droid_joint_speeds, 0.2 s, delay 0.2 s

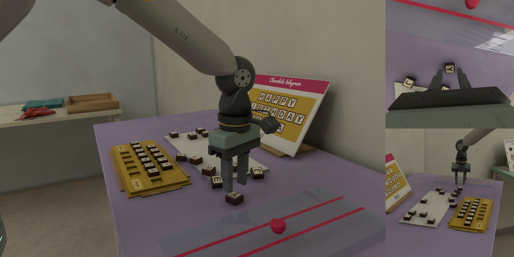R joints -19 39 -20 93 17 50 63, 598 41 48, 0 0 -100, -94 -33 0, 36. Torso joints 512. Camera 325 -421 322, 35 90 -27, 93 -38 -4

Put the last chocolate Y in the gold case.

[0.01, 0.07, 0.03, 0.03, 0.03, -0.10, -0.01, 0.67, 0.000]
